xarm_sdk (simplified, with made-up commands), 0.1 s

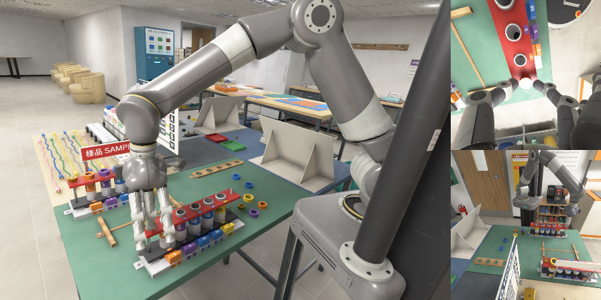R 250 535 948, -4 0 -100, -100 -9 4, 29, tips 0 -28 176, 30 124 157, 0 25 178, -30 124 158. Base. Camera -275 549 1347, 86 -35 -37, -35 -94 8
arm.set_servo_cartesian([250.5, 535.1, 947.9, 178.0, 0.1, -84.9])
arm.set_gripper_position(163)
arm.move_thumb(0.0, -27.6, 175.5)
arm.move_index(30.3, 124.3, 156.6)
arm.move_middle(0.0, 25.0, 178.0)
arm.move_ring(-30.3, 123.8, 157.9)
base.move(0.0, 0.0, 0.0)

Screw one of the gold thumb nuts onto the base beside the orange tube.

arm.set_servo_cartesian([250.5, 535.2, 941.7, 177.5, -0.1, -65.9])
arm.set_gripper_position(117)
arm.move_thumb(0.0, -23.6, 175.5)
arm.move_middle(0.0, 20.0, 178.0)
arm.move_ring(-30.3, 124.7, 157.1)
base.move(0.0, 0.1, 0.0)
